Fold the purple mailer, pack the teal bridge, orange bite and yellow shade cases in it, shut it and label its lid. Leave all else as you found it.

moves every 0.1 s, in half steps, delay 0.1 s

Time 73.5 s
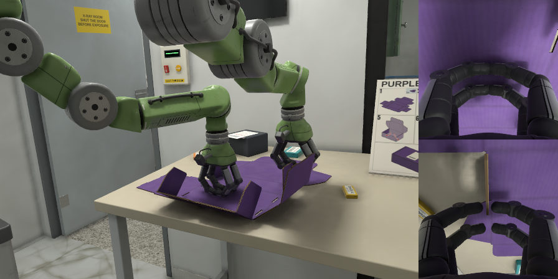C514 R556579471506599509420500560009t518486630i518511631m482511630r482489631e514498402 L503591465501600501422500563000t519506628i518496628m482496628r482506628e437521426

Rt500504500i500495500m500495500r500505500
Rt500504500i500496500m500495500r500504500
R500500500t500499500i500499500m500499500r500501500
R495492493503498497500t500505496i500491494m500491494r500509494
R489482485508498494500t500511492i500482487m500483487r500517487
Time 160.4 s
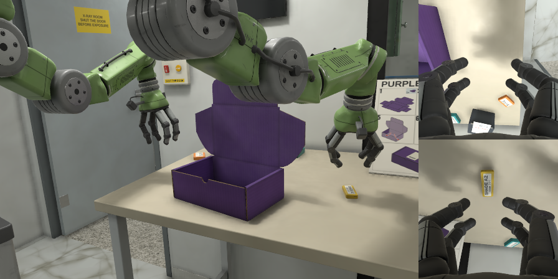C514 R585566451507594533402500521047t518467647i518530646m482530646r482470647e522507380 L461557503515599501426510567065t518542647i518461647m482461646r482539647e418513435

R499526504t500501500
R501544508i500505501m500505501r500495501
R502550510
R499550510
R499548510
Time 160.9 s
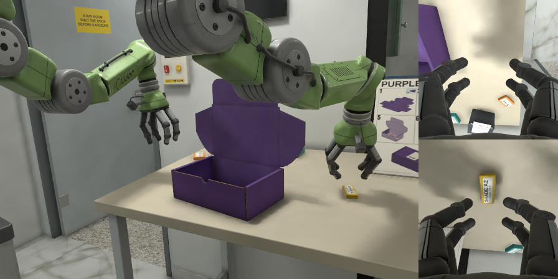C514 R586576453507594533402499521045t518469646i518531646m482531646r482469647e523507382 L461557503514599501426510567063t518540647i518461647m482461646r482539647e418513435

R501542508
R500528506
R499516502
hold
hold
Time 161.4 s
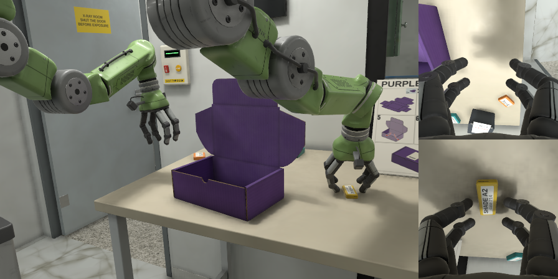C514 R586585455507594533402500521045t518469646i518531646m482531646r482469647e526506385 L461557503514599501426510567063t518540647i518461647m482461646r482539647e418513435

hold
Rt500504500i500496500m500496500r500504500
Rt500510500i500490500m500490500r500510500
Rt500512500i500488500m500488500r500512500
R498498499t500512500i500488500m500488500r500512500
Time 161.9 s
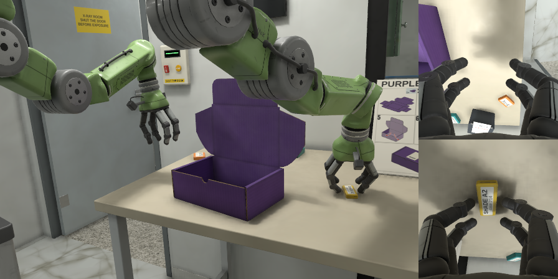C514 R586585455507594533402500521034t518475646i518526646m482525646r482474647e525507385 L461557503514599501426510567063t518540647i518461647m482461646r482539647e418513435

Rt500501500i500498500m500498500r500502500
Rt500504498i500492497m500493497r500507497
Rt500509496i500484494m500488495r500513495
Rt500514495i500481493m500483493r500517493
Rt500513495m500488495
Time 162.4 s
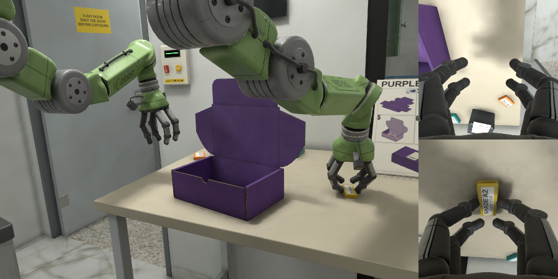C514 R586585455507594533402500521023t518480646i518520646m482512643r482489644e525507385 L461557503514599501426510567063t518540647i518461647m482461646r482539647e418513435

R498498499t500515495i500481493m500492497r500509497
Rr500506498
Ri500480493
R498492499
R498478499
R497456497500502500500
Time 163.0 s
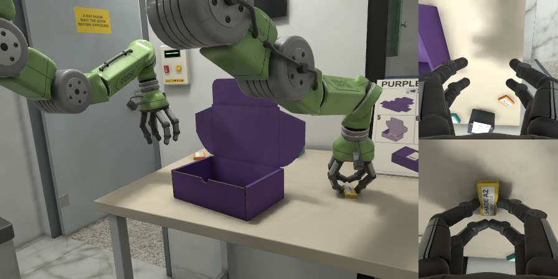C514 R586585455507594533402500521022t518481646i518520646m482507642r482494642e525507385 L461557503514599501426510567063t518540647i518461647m482461646r482539647e418513435

R497426497500504500500
R494404492499506502500
R483404473497510503500
R470422451496512502500
R455452429496512502500
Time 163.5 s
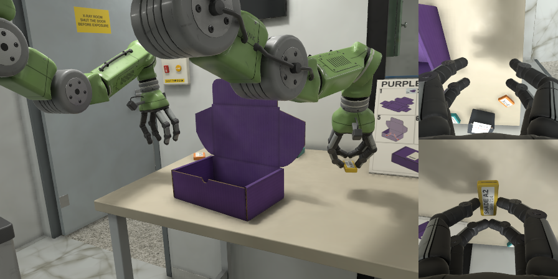C514 R585566453509594532403500526022t518481646i518520646m482506642r482494642e521506381 L461557503514599500426510567063t518540647i518461647m482461646r482539647e418513435

R446478415496512505500
R444494408496514505500
R444500408495514503500
R440502410495512503500
R432500422496512505500
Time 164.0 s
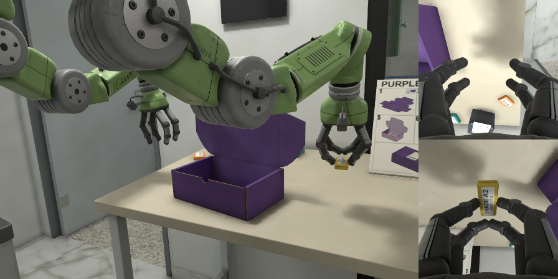C514 R571559431511595528407500538022t518481646i518520646m482506642r482494642e505514365 L461557503515599500426510567063t518540647i518461647m482461646r482539647e418513435

R419500447496514505500
R407502480496514502500
R405502520496514502500e459506481
R408500548496512505500e480502499
R412500562496512505500e493498512
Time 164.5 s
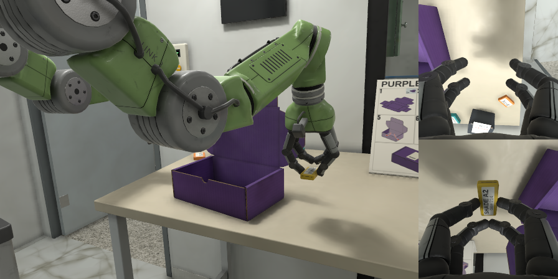C514 R549559421514596524413500550022t518481646i518520646m482506642r482494642e489517353 L461557503514599501426510567063t518540647i518461647m482461646r482539647e418513435

R413500566496514505500
R412500564497514503500
R412498564497512503500
R413498563497512503500
R413498563499512504500
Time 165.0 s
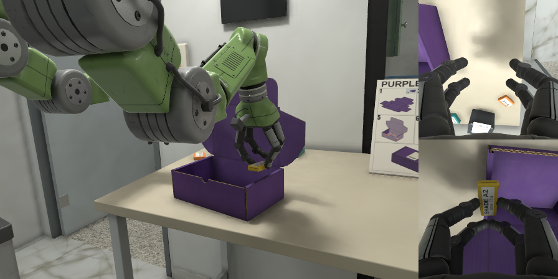C514 R526559439514597518420501560022t518481646i518520646m482506642r482494642e487515358 L461557503514599501426510567063t518540647i518461647m482461646r482539647e418513435

R415498564499512504500
R415498564499508502500
R416498563500504503500
R428498552
R461498525502500501500
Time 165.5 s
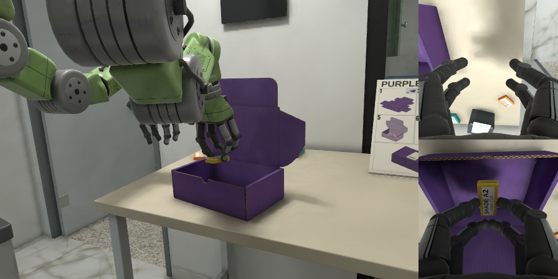C514 R503559456515598515426501567022t518481646i518520646m482506642r482494642e485511372 L461557503514599501426510567063t518540647i518461647m482461646r482539647e418513435

R489498504
hold
hold
hold
R501500498
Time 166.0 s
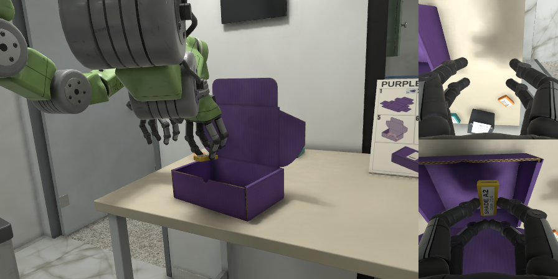C514 R498559460514598515426500567022t518481646i518520646m482506642r482494642e484510374 L461557503515599501426510567063t518540647i518461647m482461646r482539647e418513435

R501500498
hold
R501498496
hold
hold
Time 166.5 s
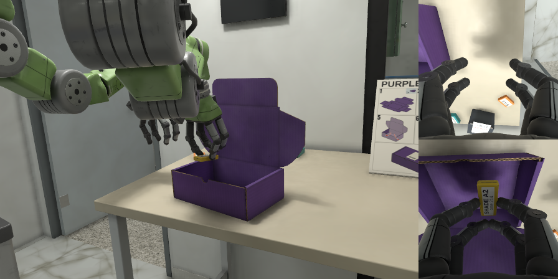C514 R498559460514598515426500567022t518481646i518520646m482506642r482494642e484510374 L461557503515599500426511567063t518540647i518461647m482461646r482539647e418513435

R501538498
R500578500
R500592497
R498588499
R500570497
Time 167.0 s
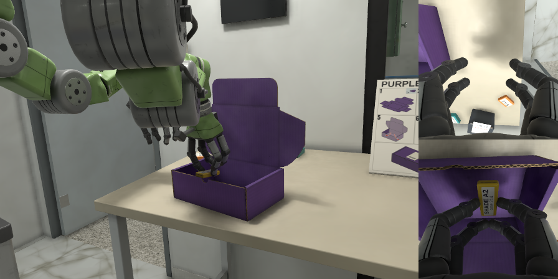C514 R498572460514598515426500567022t518481646i518520646m482506642r482494642e484514374 L461557503515599501426510567063t518540647i518461647m482461646r482539647e418513435

R500546497
R498528496
R498518496t500511496i500484494m500495498r500504498
Rt500504499i500495499m500498500r500501500
Rt500499500i500501500m500501500r500499500
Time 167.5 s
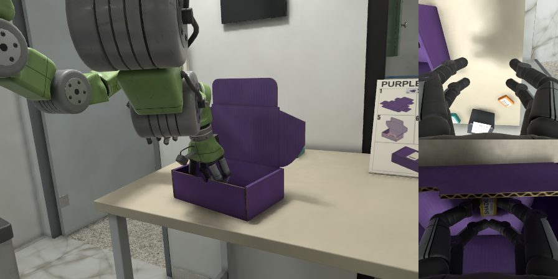C514 R498585460514598515426500567022t518481646i518520646m482507642r482494642e484517373 L461557503515599501426510567063t518540647i518461647m482461646r482539647e418513435

Rt500499500i500501500m500501500r500499500
Rt500498500i500501500m500502500r500498500
Rt500498500i500502500m500503500r500498500
Rt500494500i500505500m500509501r500492501
Ri500506500m500513503r500486503
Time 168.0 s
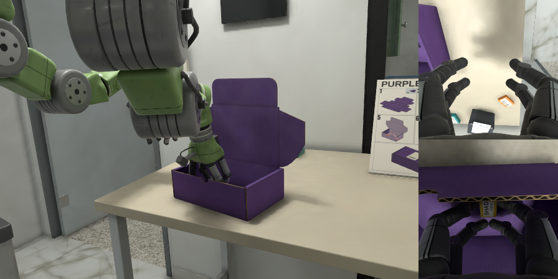C514 R498585460514598515426500567028t518479647i518522647m482509642r482492642e484517373 L461557503515599500426510567063t518540647i518461647m482461646r482539647e418513435

Rt500497500i500503500m500513504r500486504
Rm500510503r500489503
Ri500499500m500506502r500493502
hold
R501496498
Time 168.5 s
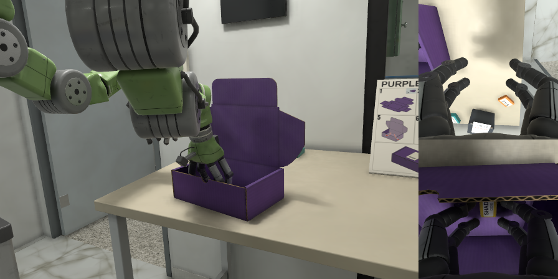C514 R498585460514598515426500567037t518474647i518527647m482524646r482476646e484517373 L461557503515599500426510567063t518540647i518461647m482461646r482539647e418513435

R501480498m500501500
R500458497m500501500
R500432497
R500414497
R498402499
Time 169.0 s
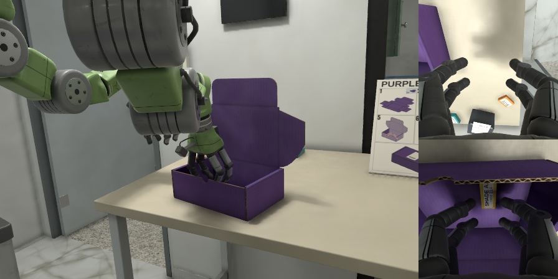C514 R498576460514598516426500567036t518474647i518526647m482525647r482475647e484515373 L461557503515599500426511567063t518540647i518461647m482461646r482539647e418513435

R505408494t500498500i500502500m500503500r500497500
R537444471t500492500i500508500m500508500r500492500e509492489
R568480447499500502500t500487500i500513500m500513500r500486500e516508469
R584498435497502503500t500483500i500517500m500517500r500483500e518510460
R585500433497502503500t500487500i500514500m500514500r500486500e515506463
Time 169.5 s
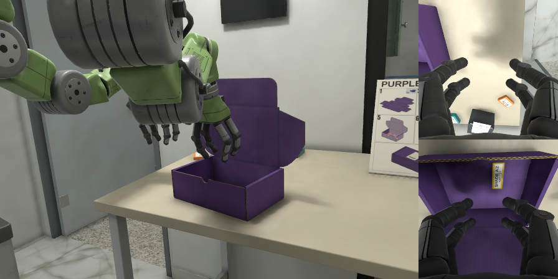C514 R505559454513598516426499567049t518467647i518532647m482532647r482468647e485512369 L461557503515599500426511567063t518540647i518461647m482461646r482539647e418514435

R584500435499502504500e513506466
R584500435e512504471
R584500435497502503500e511502478
R581500435e513502485
R581500435499502502500e513502488
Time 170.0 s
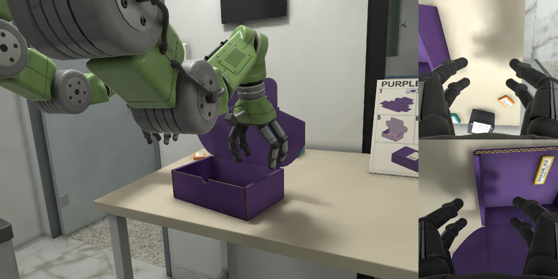C514 R528559437509598515427497568075t518455647i518546647m482545647r482455647e489513360 L461557503515599500426511567063t518540647i518461647m482461646r482539647e418513435

R582500436499502502500e516500493
R584500437497502503500e524500499
R586500444
R592498465499502502500
R594496490497502503500
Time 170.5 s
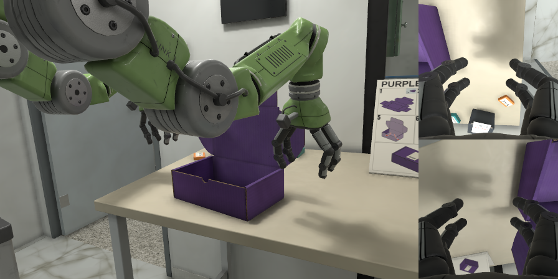C514 R551559420506599514428495569075t518455647i518546647m482546647r482455647e494514358 L461557503515599501426511567063t518540647i518461647m482461646r482539647e418514435

R589492528
R579492558499502502500
R570490575499502502500
R565490581499502502500
R563490584
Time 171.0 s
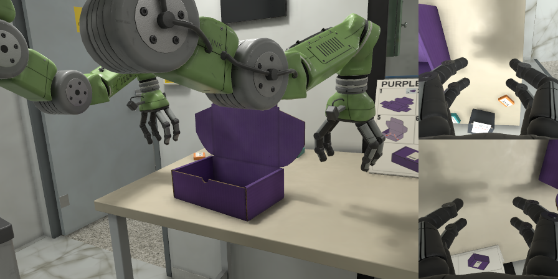C514 R575558429502599512429493570075t518454647i518546647m482546647r482454647e514506372 L461557503514599501426510567063t518540647i518461647m482461646r482539647e418514435

R558488577
R533490548
R509494518
hold
hold
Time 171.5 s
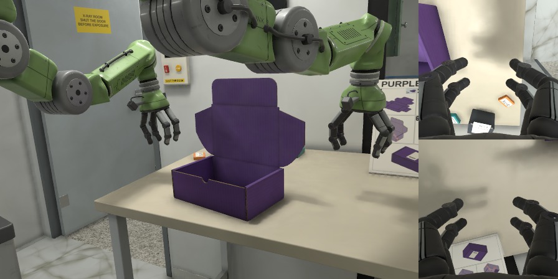C514 R587557444501599511429493570075t518454647i518546647m482546647r482454647e527496385 L461557503514599500426510567063t518540647i518461647m482461646r482539647e418514435

hold
hold
R497500503
hold
R497498500
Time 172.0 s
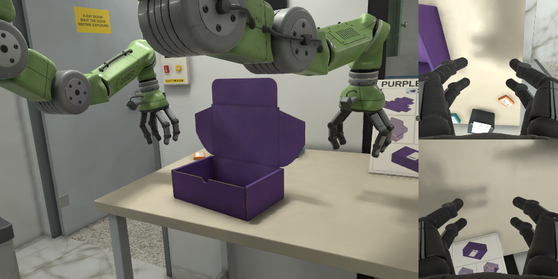C514 R586557444502599512429493570075t518454647i518546647m482546647r482454647e527497385 L461557503514599501426510567063t518540647i518461647m482461646r482539647e418514435

hold
hold
B502499503
B508494510
B518488520
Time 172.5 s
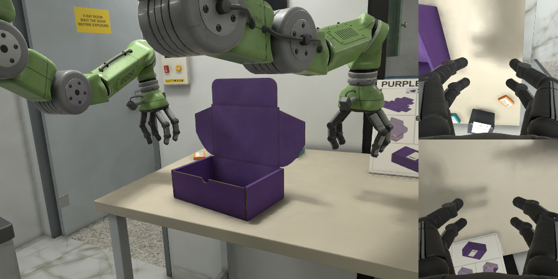C514 R586557445502599512429493570075t518454647i518546647m482546647r482454647e527497386 L460557503515599501426510567063t518540647i518461647m482461646r482539647e418514435

B527482531
B535478540
B542474547
B547471553
B550469557
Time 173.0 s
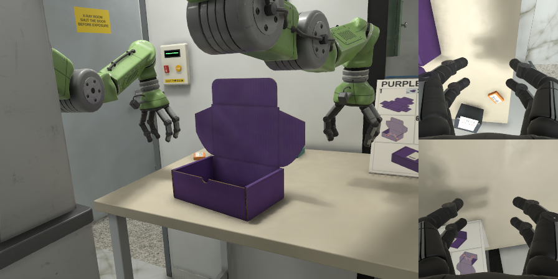C514 R592557470501599512421493561075t518454647i518546647m482546647r482454647e541496405 L460557512514599502419510557063t518540647i518461647m482461646r482539647e426514440

B551469558
B550469557
B548470555
B544473551
B538477544
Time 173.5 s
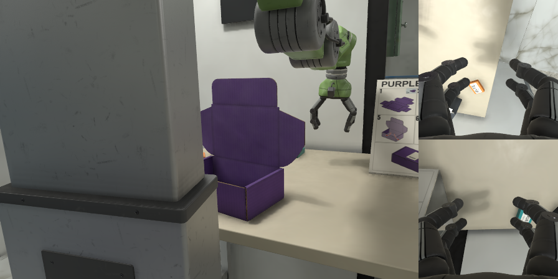C514 R595557515498599512410493543075t518454647i518546647m482546647r482454647e558497439 L457557528513599505408510538063t518540647i518461647m482461646r482539647e439514449

B530481535
B521486525
R494494492 B512492514
hold
hold
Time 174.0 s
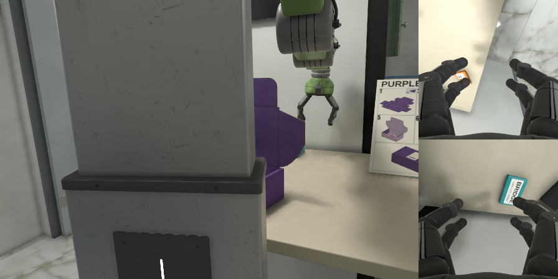C514 R591557540497599512405493532075t518454647i518546647m482546647r482454647e564497459 L453558536513599507404510527063t518540647i518461647m482461646r482539647e444514455

hold
hold
hold
hold
hold
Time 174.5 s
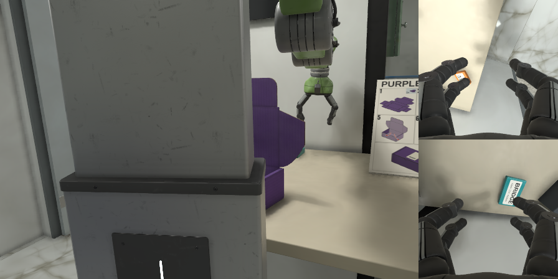C514 R591557539497599512405493532075t518454647i518546647m482546647r482454647e564497460 L452557535513599507404510527063t518540647i518461647m482461646r482539647e444514456

L498498496
hold
hold
R469502516500508497500 L537500521500490503500
R440508534500516494500 L576504546503480505500
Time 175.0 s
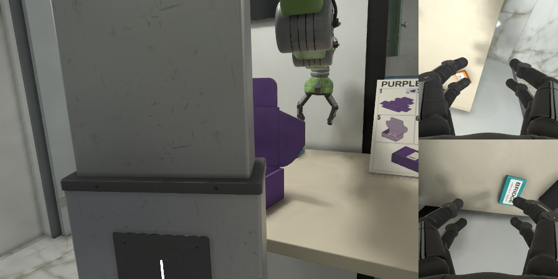C514 R591557539497599512405493532075t518454647i518546647m482546647r482454647e564497460 L453557535513599507404510527063t518540647i518461647m482461646r482539647e445514456

R428512542501520493500 L593504557505476507500
R431518539502522491500 L593504557505474507500
R448534527502520491500 L591502553505472507500
R467550514501516496500 L587508549506472508500
R485536503501510498500 L573532540506476505500
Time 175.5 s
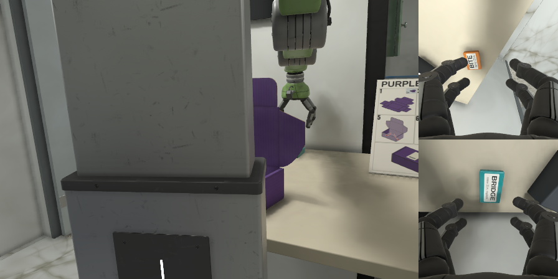C514 R575562549506599512412499548075t518454647i518546647m482546647r482454647e555496465 L475559550504599511400504505063t518540647i518461647m482461646r482539647e455509468

L555550528505482504500
R500500497501500498500 L530536514503490503500
L509512502504496501500
R498496496 L500500497
hold
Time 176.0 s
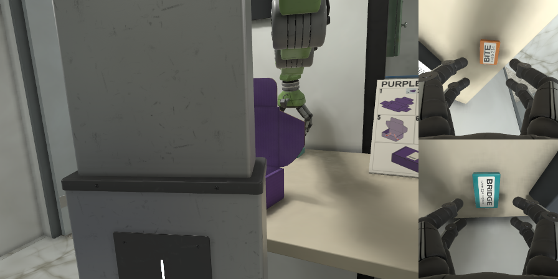C514 R573567550508599512414500552075t518454647i518546647m482546647r482454647e553497466 L487567557498599513400499491063t518540647i518461647m482461646r482539647e462506475

hold
hold
hold
R501498496
hold
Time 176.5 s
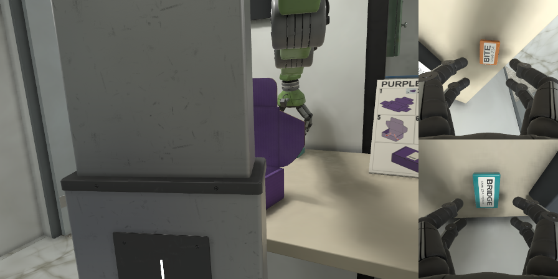C514 R573567550508599512414500552075t518454647i518546647m482546647r482454647e553497466 L487567557498599514400500491063t518540647i518461647m482461646r482539647e462507475

hold
hold
R500498497
R501510498 L498510499500502500500
R503530500 L497532503500504500500
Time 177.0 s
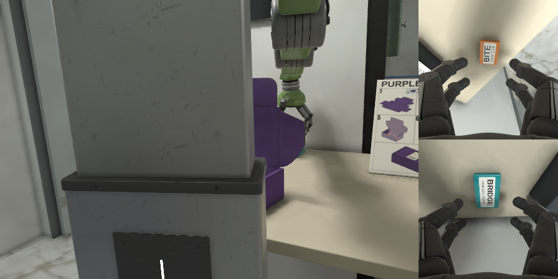C514 R574567549508599512414500552075t518454647i518546647m482546647r482454647e554497466 L487567557498599514400500491063t518540647i518461647m482461646r482539647e462507475

R503544500500502500500 L496546505500504500500
R503550500 L497550503500506500500
R504550501 L497550503
R503548500 L497548500501502498500
R500538500 L497540500
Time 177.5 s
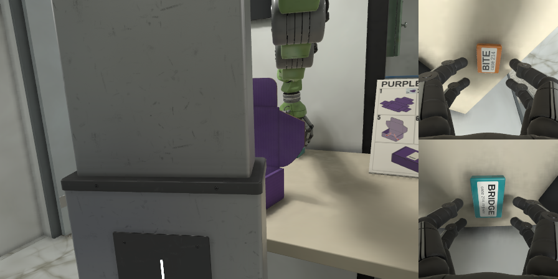C514 R575579550508599511415500552075t518454647i518546647m482546647r482454647e555497469 L486579558499599513400499495063t518540647i518461647m482461646r482539647e462508477

R498526499 L500528500
R500512497 L500514500
hold
R498498496 L498498496
hold
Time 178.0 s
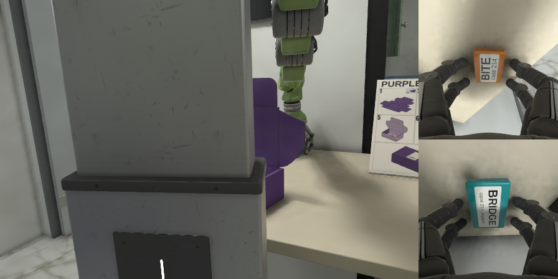C514 R575585551508599512415500552075t518454647i518546647m482546647r482454647e555496472 L486586559500599514400500496063t518540647i518461647m482461646r482539647e462508478

Rt500505500i500495500m500495500r500505500 Lt500494500i500506500m500506500r500494500
Rt500511500i500489500m500489500r500511500 Lt500489500i500511500m500511500r500489500
Rt500512500i500488500m500488500r500512500 Lt500488500i500512500m500512500r500488500
Rt500512500i500488500m500488500r500512500 Lt500488500i500512500m500512500r500488500
Rt500503499i500496499m500496499r500504499 Lt500497499i500504499m500504499r500496499
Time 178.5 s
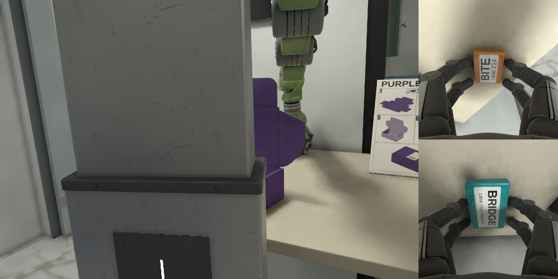C514 R575586551508599512415500552058t518463647i518538647m482537647r482463647e555496472 L486586559500599514400500496046t518530647i518469647m482469647r482531647e462509478

Rt500507498i500489498m500489498r500510498 Lt500493498i500511497m500511497r500490497
Rt500512497i500481496m500481496r500518496 Lt500488496i500518494m500518494r500482494
Rt500514497i500479495m500479495r500521495 Lt500486496i500520494m500520494r500480494
hold
Rt500514497
Rm500481496
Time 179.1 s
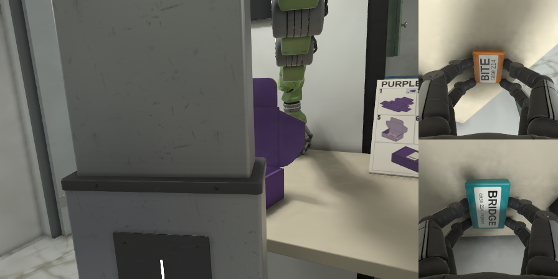C514 R575586551508599512415500552053t518466646i518534646m482534646r482465646e555496472 L486586559499599514400500496040t518528646i518472646m482472646r482528646e462509478

hold
R500490494 L500490497
R500476494 L500476497
R498456493 L498458496
R496438492 L499442492
R493430489 L499432489
